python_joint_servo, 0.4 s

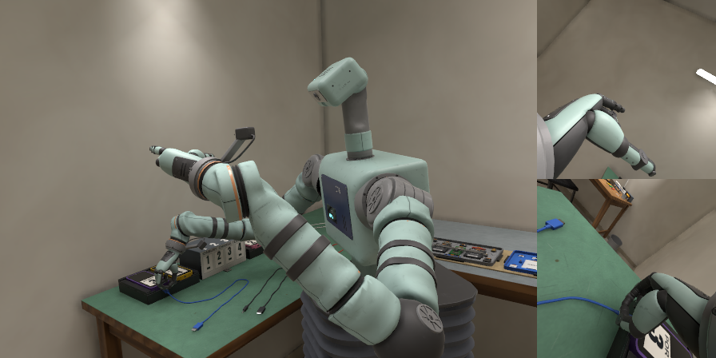R joints 31 39 -11 89 82 -85 2, 544 -272 39, -1 0 -100, 77 63 0, 0, tips 14 33 90, 16 43 91, 6 37 58. L joints 33 64 9 115 130 -44 67, 453 215 496, -7 -100 5, -98 6 -21, 61, tips 13 11 103, 13 -89 104, 5 -37 63. Torso joints 265. Base. Camera 431 951 566, -17 -97 -17, -98 18 -5
right.servo_j([0.540, 0.675, -0.184, 1.546, 1.424, -1.479, 0.032])
right.gripper.move(0.000)
right.move_thumb(0.014, 0.033, 0.090)
right.move_index(0.016, 0.043, 0.091)
right.move_middle(0.006, 0.037, 0.058)
left.servo_j([0.584, 1.119, 0.160, 1.999, 2.276, -0.760, 1.161])
left.gripper.move(0.061)
left.move_thumb(0.013, 0.011, 0.103)
left.move_index(0.013, -0.089, 0.104)
left.move_middle(0.005, -0.037, 0.063)
torso.move(0.265)
base.move(0.000, 0.000, 0.000)

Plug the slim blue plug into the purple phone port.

right.servo_j([0.467, 0.665, -0.227, 1.699, 1.133, -1.383, -0.004])
right.gripper.move(0.011)
right.move_thumb(0.014, 0.023, 0.091)
right.move_index(0.014, 0.056, 0.091)
right.move_middle(0.006, 0.036, 0.061)
left.move_thumb(0.013, 0.010, 0.103)
left.move_index(0.014, -0.089, 0.104)
left.move_middle(0.005, -0.036, 0.063)
